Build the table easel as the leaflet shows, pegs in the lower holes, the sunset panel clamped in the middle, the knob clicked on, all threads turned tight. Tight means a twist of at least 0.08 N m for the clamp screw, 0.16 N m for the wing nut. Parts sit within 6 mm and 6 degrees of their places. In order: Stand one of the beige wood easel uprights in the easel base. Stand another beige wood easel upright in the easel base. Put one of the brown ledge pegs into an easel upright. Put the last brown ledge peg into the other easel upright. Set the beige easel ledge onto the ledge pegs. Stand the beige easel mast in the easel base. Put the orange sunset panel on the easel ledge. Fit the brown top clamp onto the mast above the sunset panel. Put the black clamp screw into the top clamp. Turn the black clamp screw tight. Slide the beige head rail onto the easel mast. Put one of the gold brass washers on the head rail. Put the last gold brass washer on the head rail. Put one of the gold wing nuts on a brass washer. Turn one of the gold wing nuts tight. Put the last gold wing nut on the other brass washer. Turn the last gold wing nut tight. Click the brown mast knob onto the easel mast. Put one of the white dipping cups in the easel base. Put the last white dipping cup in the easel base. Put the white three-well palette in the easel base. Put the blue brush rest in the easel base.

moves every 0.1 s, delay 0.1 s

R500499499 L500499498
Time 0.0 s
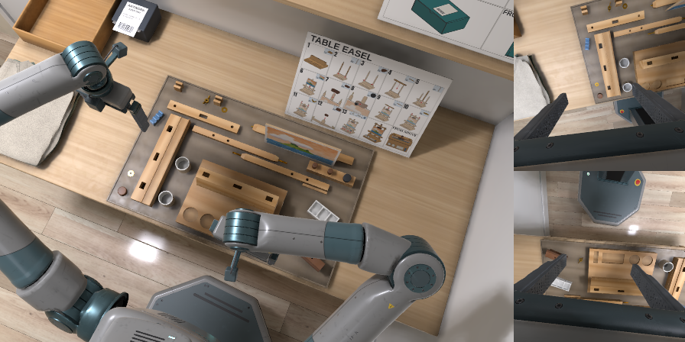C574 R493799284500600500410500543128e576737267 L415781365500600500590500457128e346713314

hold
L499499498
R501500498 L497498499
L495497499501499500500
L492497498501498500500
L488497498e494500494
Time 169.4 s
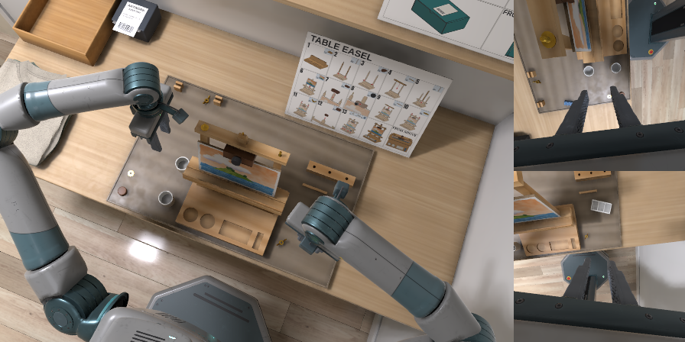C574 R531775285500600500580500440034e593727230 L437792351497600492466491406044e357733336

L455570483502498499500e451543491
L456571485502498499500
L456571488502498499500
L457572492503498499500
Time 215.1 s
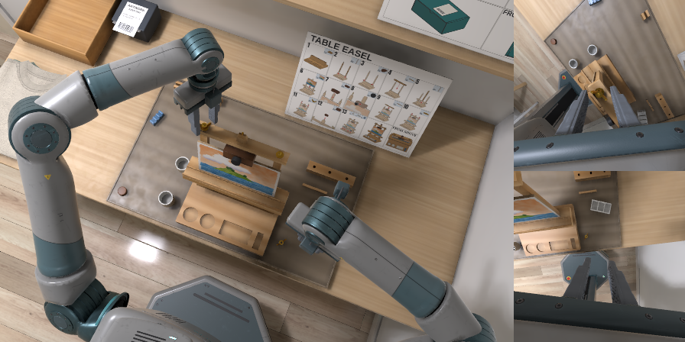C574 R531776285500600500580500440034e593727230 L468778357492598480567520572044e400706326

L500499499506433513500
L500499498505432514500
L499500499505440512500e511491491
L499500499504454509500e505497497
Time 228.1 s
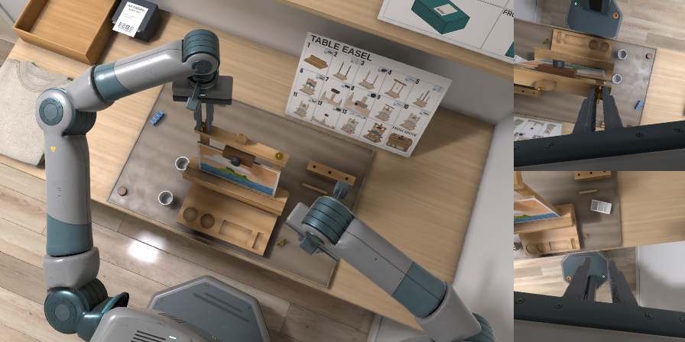C574 R531776285500600500580500440034e593727230 L468779357492598480401495514013e396742350

L499499498497537492500
hold
L499499499
hold
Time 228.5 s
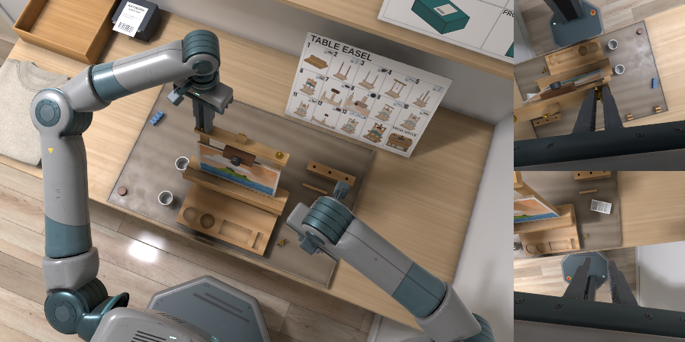C574 R531776285500600500580500440034e593727230 L468779357493598480414504551012e395739348

hold
L499499499500502500500e502497499
L499499499499512498500e501490496
L499499499498524495500e500484493
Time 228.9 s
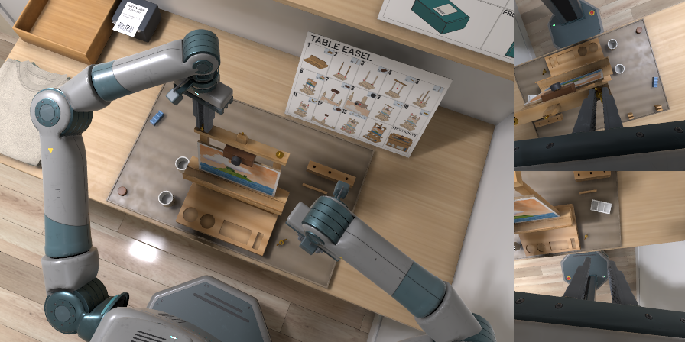C574 R531776285500600500580500440034e593727230 L468779357492598480415504553012e395739348

L499499499498532493500
L499499499498535493500e502498499
L499499499498527494500
hold
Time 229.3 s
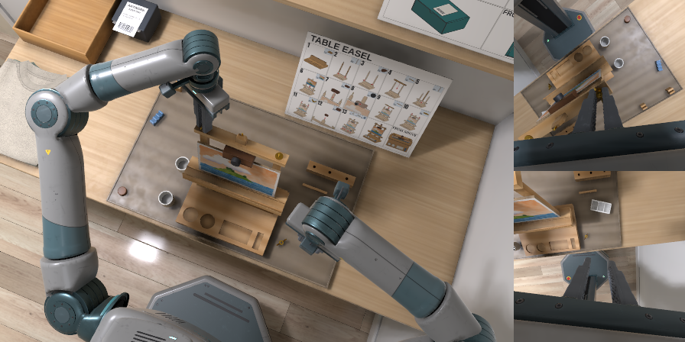C574 R531776284500600500580500440034e593727230 L468779357492598480437511577012e394736347

hold
hold
hold
hold
L499499499500502500532
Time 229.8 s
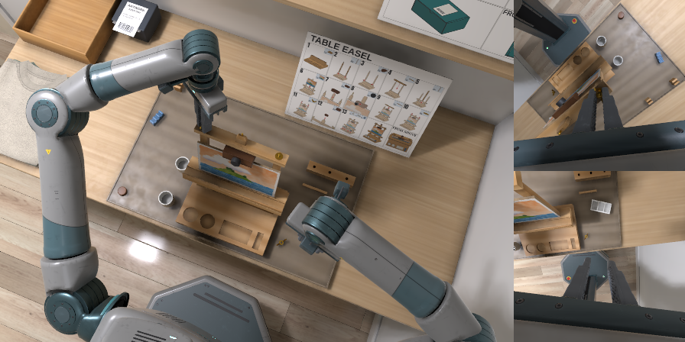C574 R531776285500600500580500440034e593727230 L468779357493598480444512582012e394736347

hold
L500499499
hold
hold
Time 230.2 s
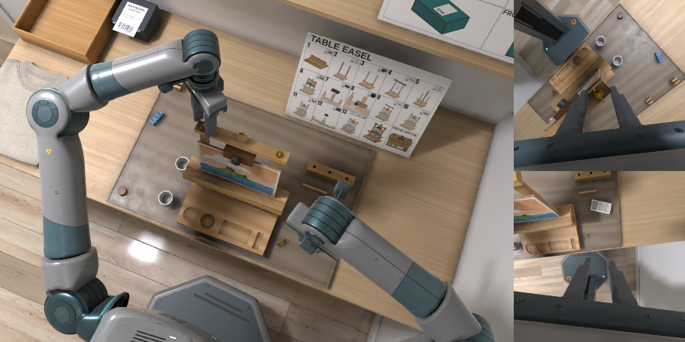C574 R531776285500600500580500440034e593727230 L468779357492598480445512582044e394736347

hold
R498506500500497500500 L499495500
R497515502500493500500 L499490501500499500500
R494531504500485500500 L497480504501498500500
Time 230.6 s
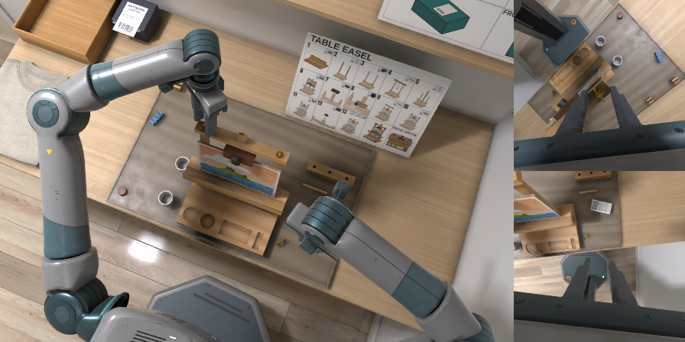C574 R531776285500600500581500441034e593727230 L468778357492598480445512583044e395736347

R492545506501478500500e506523518 L492473507502498499500
R489559508500472500500 L482472513504497499500e489484491
R488567509501468500518 L471479518505496499500e478482489
R486571510500466500500 L462498523507496498500e465490492
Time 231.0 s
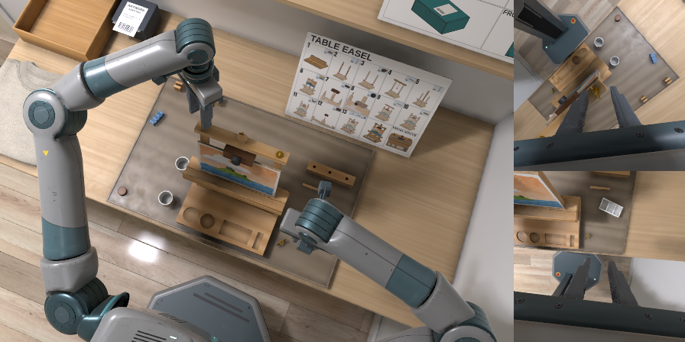C574 R528791287500600500593500462034e595733235 L465771360493598482443511581044e394733345

R486573510501465500500 L458518526507496498500e457506498
R486573511500465500500 L460539526507496498500e454521504
R487574510500465500500 L464553524507496498500e456529506
R487574510500465501500 L468563519507496498500e456534506
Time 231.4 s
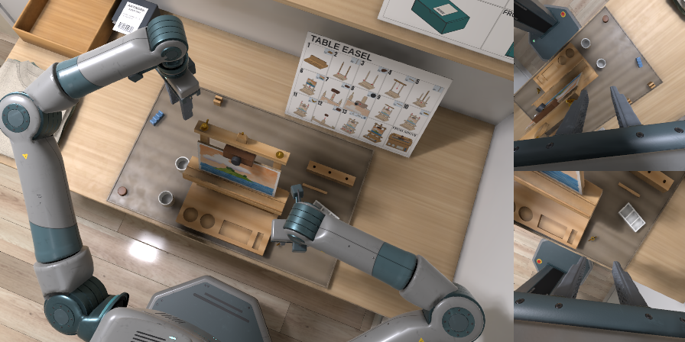C574 R524815291501600500600499500052e596747245 L452777368496599489439506579044e381732344

R487573510501466501500 L470566515506497498500e459535505
R488569509501467501500 L471563511506497498500e461534503
R489563508501470500500 L473557509506497498500e464532501
R491550506501476500500 L478545506e471525499
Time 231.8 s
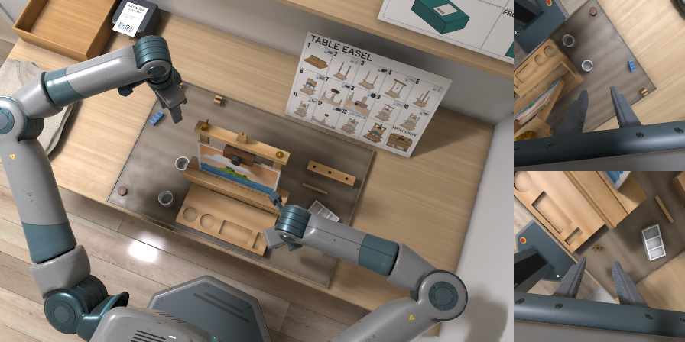C574 R520838294500600499593500537052e596762255 L443797373498600496437502577044e367743345

R493536504501483500500 L483532504503498498500
R496520502501490500500 L490518501502499499500
hold
hold
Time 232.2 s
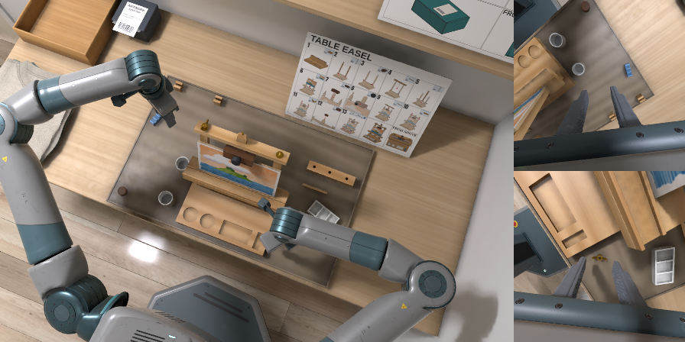C574 R518850296500600500584500554052e594772259 L437808375500600500435500576044e359750344

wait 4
L501498499
hold
hold
hold
R501503499
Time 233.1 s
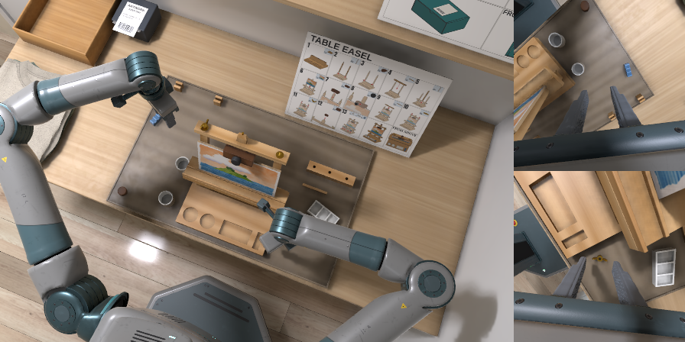C574 R518850296500600500584500555052e594772260 L437808375500600500435500576044e358750344

R501508499
R500515499
R500520499
R500522499
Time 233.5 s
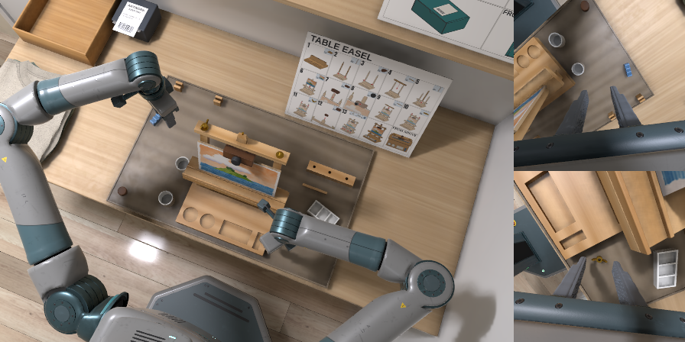C574 R518853296500600500584500554052e594774260 L437808375500600500435500576044e358750344

R500521499 L500499498
R500516499
R500511499
hold
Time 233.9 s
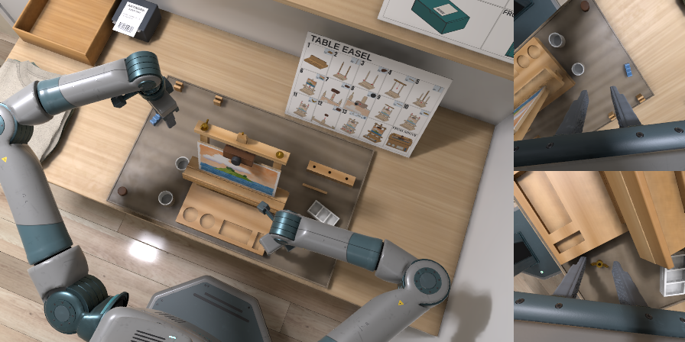C574 R518860296500600500584500554052e594779260 L437808375500600500435500576044e358750344

hold
hold
R500500499500500500460
R500500499500500500460
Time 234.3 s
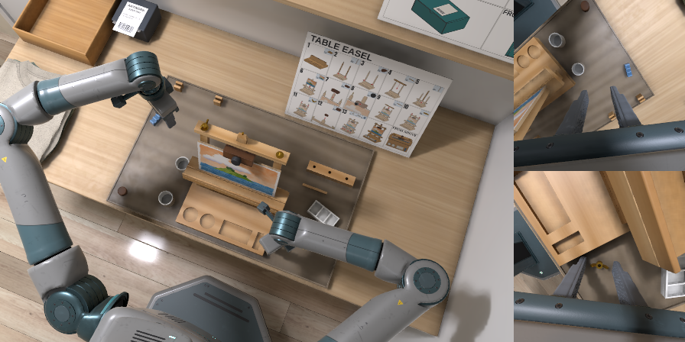C574 R518861296500600500584500554049e594780260 L437808375500600500435500576044e358750344

R500500499500500500465
R500499499
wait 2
R500495499
R500488499
R502475500500497501500
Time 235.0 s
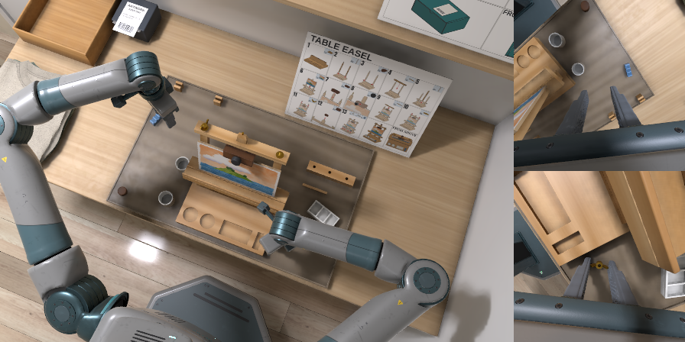C574 R518860296500600500584500554034e594780260 L437808375500600500435500576044e358750344

R504461501499492501500e502472494
R509446504497484501500
R512434507496476502500
R514425511495469503500
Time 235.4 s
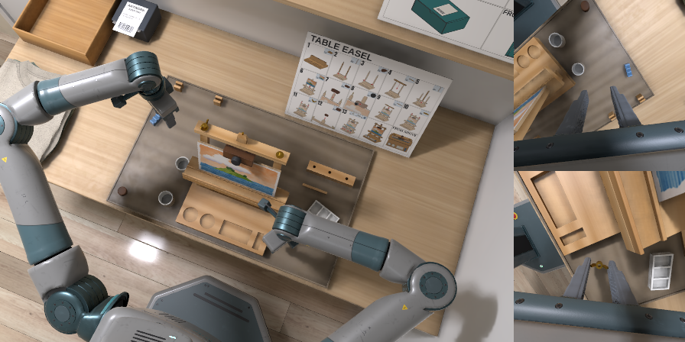C574 R520848297499600499578501563034e595773259 L437808375500600500435500576044e358750344

R515420514495465504500
R515418517495463504500
R514417520495463505500
R512417523496463505500e485468509
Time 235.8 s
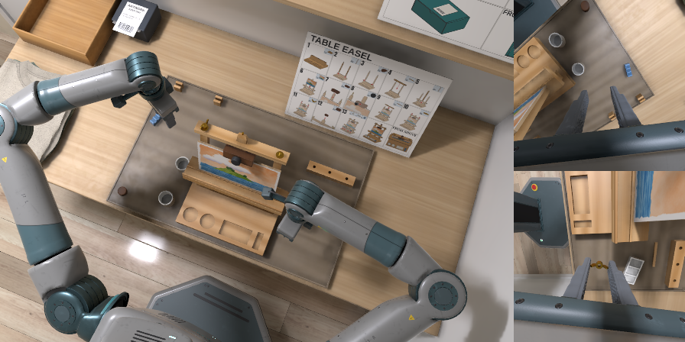C574 R525823302497600493549508587034e595761256 L437808375500600500435500576044e358750344

R510418526496464506500e479461512
R506419529497465506500e471446512
R503421533497466506500e462435511
R499424539498466506500e451429513
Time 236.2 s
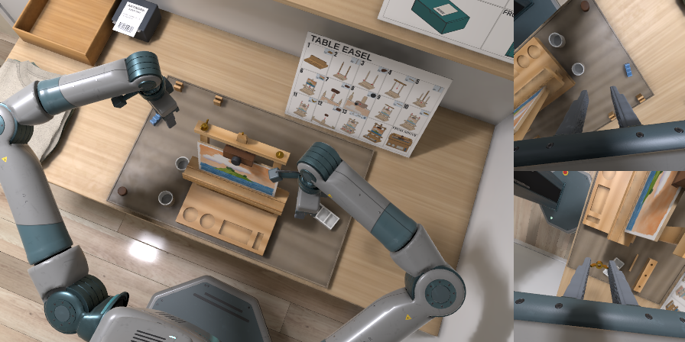C574 R528797311494599486510515598034e589749258 L437808375500600500435500576044e358750344

R495428544499466506500e441433518
R488438550500465507500e435448528
R482450554501464507500e429463537
R476469553502465507500e431478540
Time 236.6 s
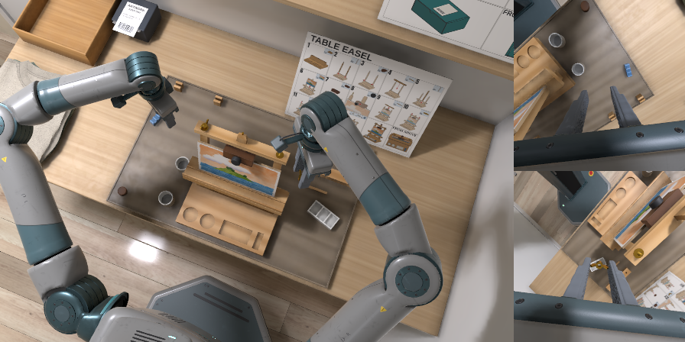C574 R526775326492598481472516595034e572727263 L437808375500600500435500576044e358750344

R474486547502468506500e438492539
R479499534503475504500
R485505521502483503500
R492506510
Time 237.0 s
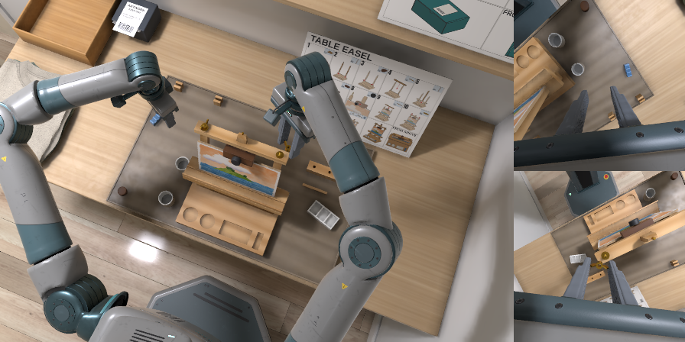C574 R518769340492598480442512580034e553722274 L437808375500600500435500576044e358750344

R497504503501496501500
hold
R500500499
hold
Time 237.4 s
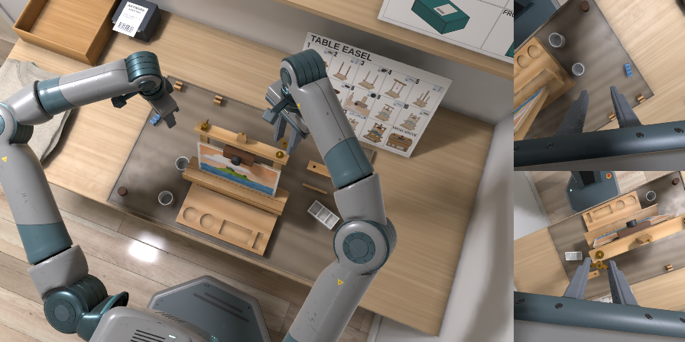C574 R517771342492598480437511577034e550723277 L437808375500600500435500576044e358750344

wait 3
R501499498
hold
hold
R500500497
R499500496
R497502494
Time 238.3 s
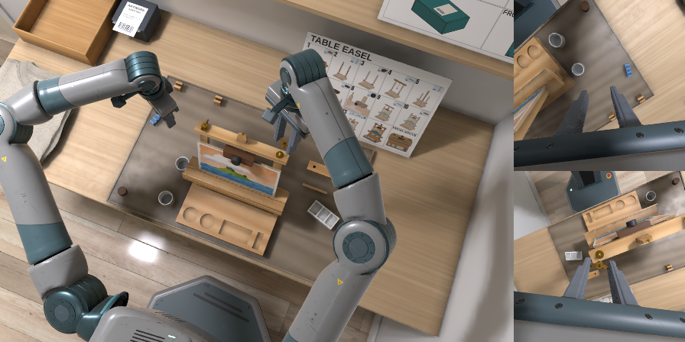C574 R517771342492598480437511577034e550723277 L437808375500600500435500576044e358750344

R496503492
R496504492
R496505492
R497506494
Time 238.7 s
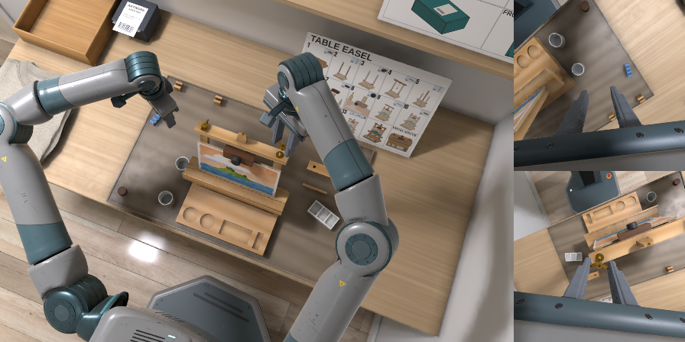C574 R515772341493598480437511577034e552723276 L437808375500600500435500576044e358750344

R498507495
R499507496
R500507496
R500507496
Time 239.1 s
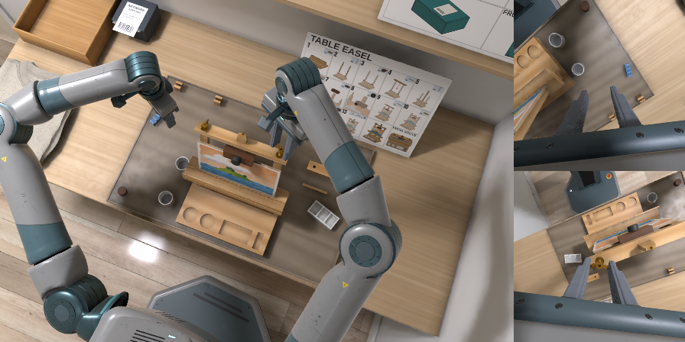C574 R515774339492598480437511577034e553724275 L437808375500600500435500576044e358750344

R500507497
R500505497
hold
R501501498
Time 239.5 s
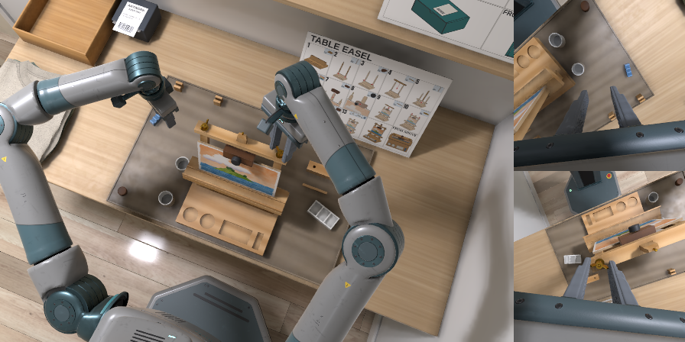C574 R514776339492598480437511577034e554724275 L437808375500600500435500576044e358750344

hold
hold
R501500498498522496500
R500500498496545491500e490489498
R500500498494563487500
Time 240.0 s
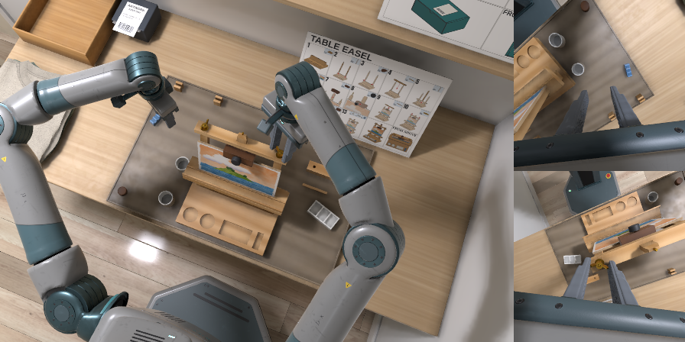C574 R514777339492598480440511579034e555724275 L437808375500600500435500576044e358750344

R500500498494570485500
R500500498494572485500e483482495
R501500498494573485500
R501500498494573485500e479481495
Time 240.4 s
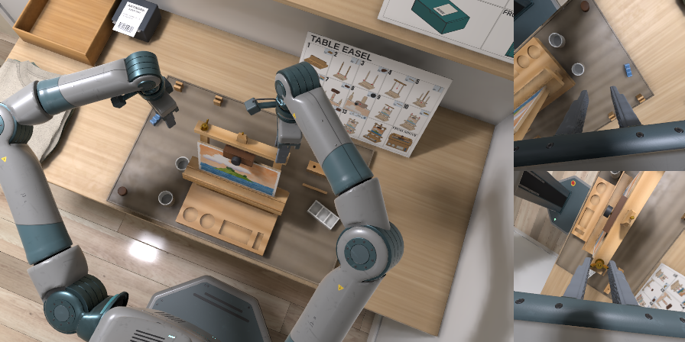C574 R514777339492598480510521597034e551719273 L437808375500600500435500576044e358750344

R501500497494573485500
R501500497494573485500e476482496
R500500498494573485500
R500500498494573485500
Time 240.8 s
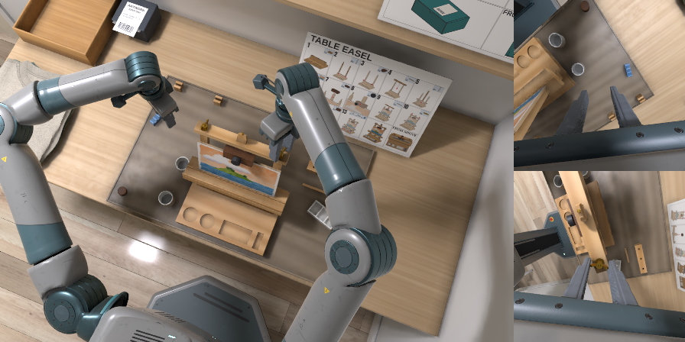C574 R514777339492598480580518558034e545712270 L437808375500600500435500576044e358750344

R500500498494573485500e473486498
R501500498494573485500
R501500498494573485500e469487499
R501500498494573485500
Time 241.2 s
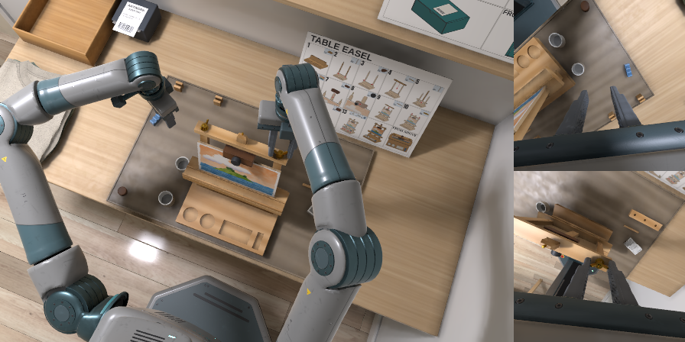C574 R514777339492598480598504480034e537706268 L437808375500600500435500576044e358750344

R500500498494573485500
R500500498494573485500e482496502
R500500498494573485500e491500503
R501500498494573485500e499503503
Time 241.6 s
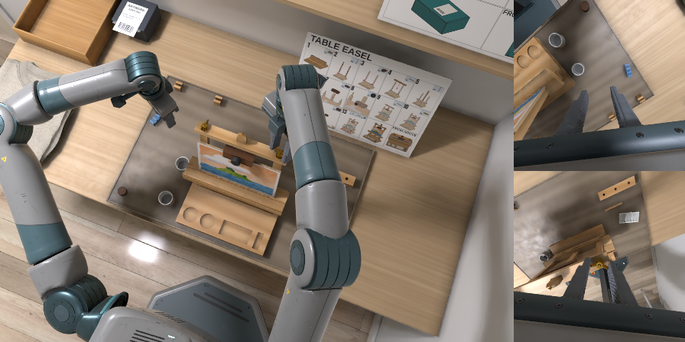C574 R514777339492598480553487416034e528702267 L437808375500600500435500576044e358750344

R501500498494573485500e500504504
R501500498494573485500e500504504
R501500498494573485500e500503504
R501500498494573485500e500503505
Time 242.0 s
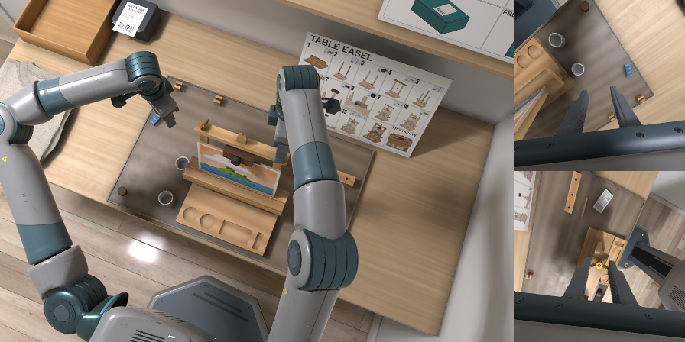C574 R514777339492598480473479406034e527702267 L437808375500600500435500576044e358750344

R501500498494570485500e501504505
R501500498495551489500
R500500498497529494500
hold
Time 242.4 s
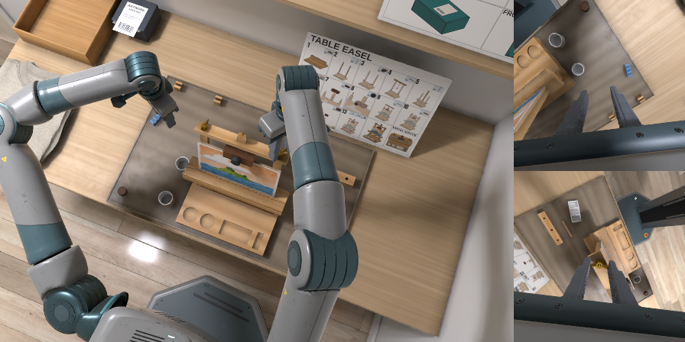C574 R514777339492598480414483452034e527702267 L437808375500600500435500576044e358750344

hold
hold
hold
R501500498500500500510
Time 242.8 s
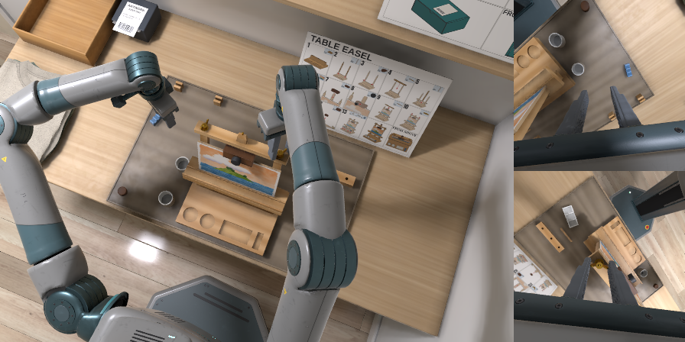C574 R514777339492598480409485461034e527702267 L437808375500600500435500576044e358750344

hold
hold
hold
R500499498501488503500e516509505
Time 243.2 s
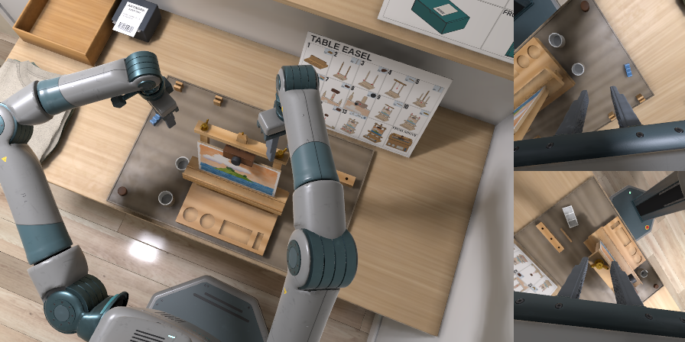C574 R514777339492598480409485461044e527702267 L437808375500600500435500576044e358750344

R500499498503466507500e536519508
R501499499505446511500
R502499499506434514500
R501499499506429515500
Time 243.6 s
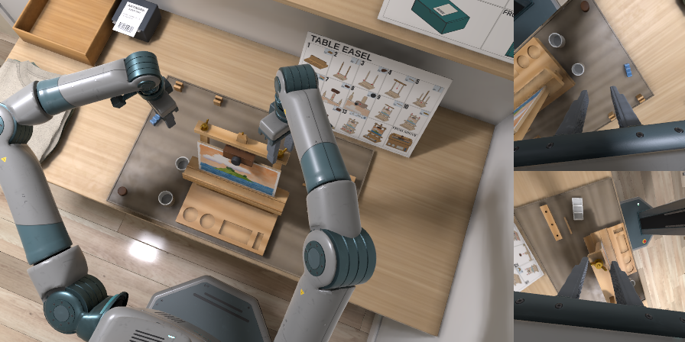C574 R514777339492598480431480430044e535705268 L437808375500600500435500576044e358750344

R500498498506428515500
R500499498506428515500
R500499498506430515500e519520510
R501500499506431514500
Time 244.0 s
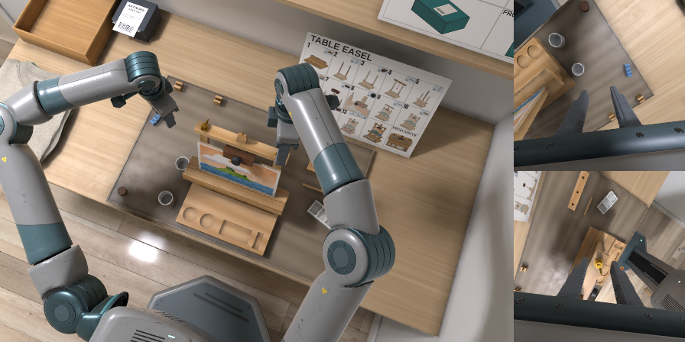C574 R514777339492598480505480402044e545712270 L437808375500600500435500576044e358750344

R501499499506431514500e513518509
R500499498506429515500
R500499498506428515500
R501500498506427515500
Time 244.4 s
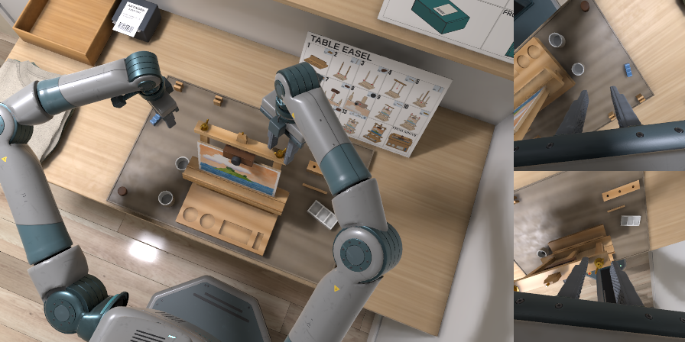C574 R514777339492598480575492434044e550717272 L437808375500600500435500576044e358750344

R501500498506427515500e511522511
R501500498506427515500
R500499498506427515500
R500499498506427515500
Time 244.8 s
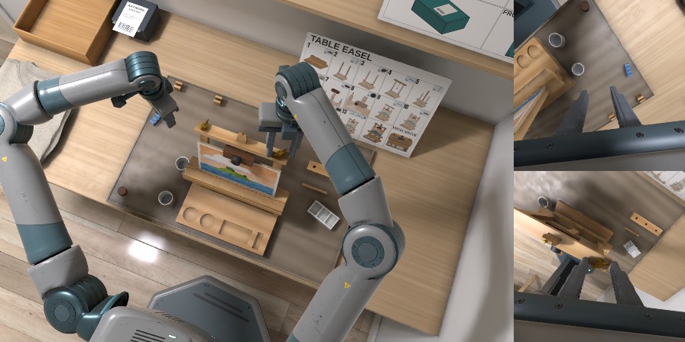C574 R514777339492598480599510509044e554724275 L437808375500600500435500576044e358750344

R501499499506427515500
R501499499506427515500e504521511
R501500499506427515500
R500499498506426515500
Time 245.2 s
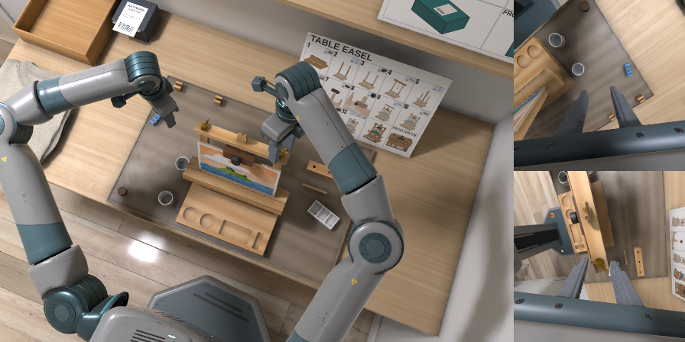C574 R514777339492598480559520578044e557731278 L437808375500600500435500576044e358750344

R500499498506426515500
R500500498505432514500e501516509
R501501498504447511500e499506505
R501502498503465507500e498498501
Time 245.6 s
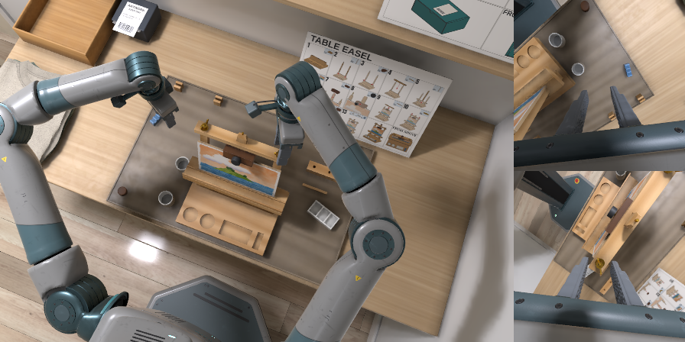C574 R514777339492598480483518597044e559737280 L437808375500600500435500576044e358750344

R501500498502480504500
R500499498501490502500e497494498
R500499498
hold
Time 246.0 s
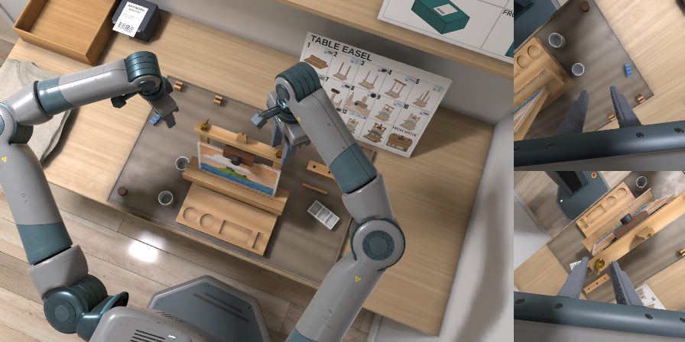C574 R514777339492598480459515590044e558735280 L437808375500600500435500576044e358750344

hold
R501499498500500500460
R501499498500500500460
R501499498500500500477
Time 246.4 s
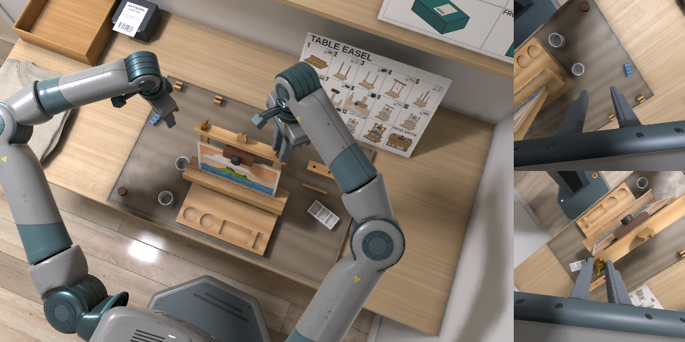C574 R514777339492598480459515590013e558735279 L437808375500600500435500576044e358750344

hold
R501499498500508498500e497496500
R500499498498528494500e494489497
R500499498496548490500
R500499498495561488500
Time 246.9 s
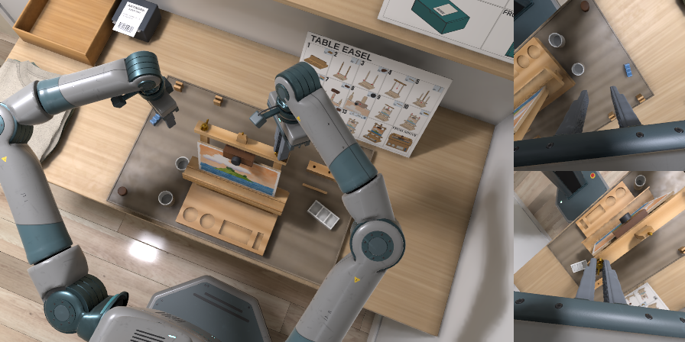C574 R514777339492598480467516593012e558733279 L437808375500600500435500576044e358750344

R501499499495566486500e491482494
R501499499495568486500
R501499499495569486500
R501499498495570486500e489482494
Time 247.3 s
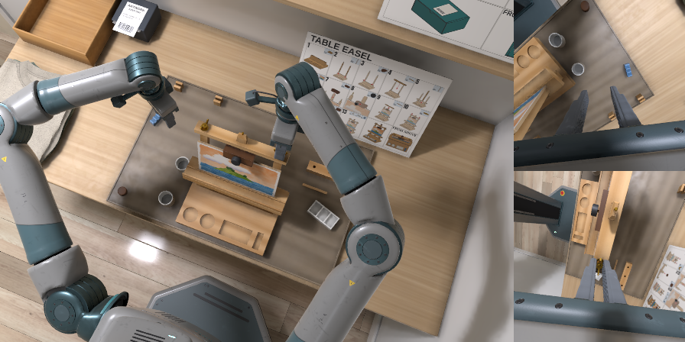C574 R514778339492598480537522591012e556727276 L437808375500600500435500576044e358750344

R501499498494570486500
R501499498494569486500
R501499498494569486500e483481495
R500499498495569485500
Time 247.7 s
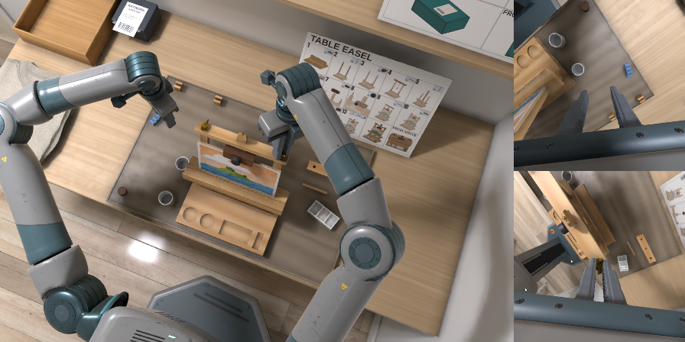C574 R514778339492598480595514528012e552720273 L437808375500600500435500576044e358750344

R500499498494569485500
R500499498495569485500
R501499499495569486500
R501499499495569485500e477483496
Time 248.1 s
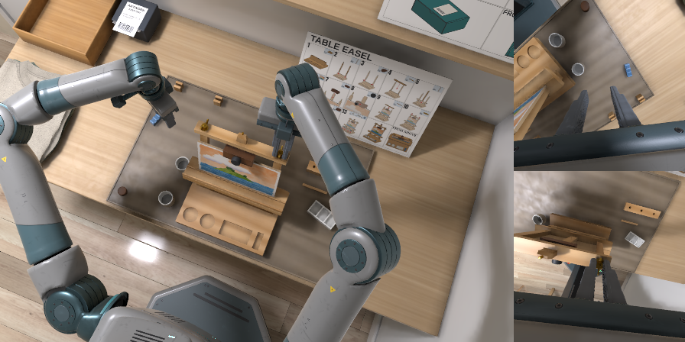C574 R514778339492598480593500463012e548715271 L437808375500600500435500576044e358750344

R501499499494570486500
R501499498494570485500
R501499498494569485500e472486498
R501499498494568486500
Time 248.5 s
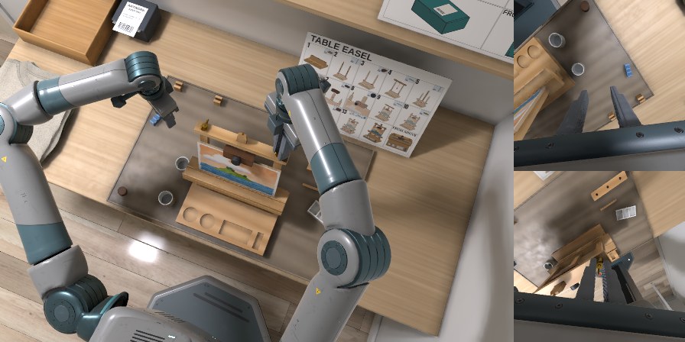C574 R514778339492598480539485409012e541709269 L437808375500600500435500576044e358750344

R501499498495567486500e476490500
R501499498495566486500e486496502
R501499498494566486500
R501499498494567486500
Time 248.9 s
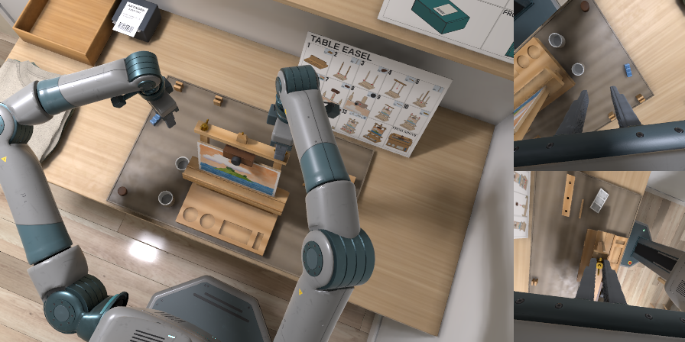C574 R514778339492598480465479409012e534704267 L437808375500600500435500576044e358750344

R501498498495563487500
R501498498496545491500
R501498498498525495500
hold
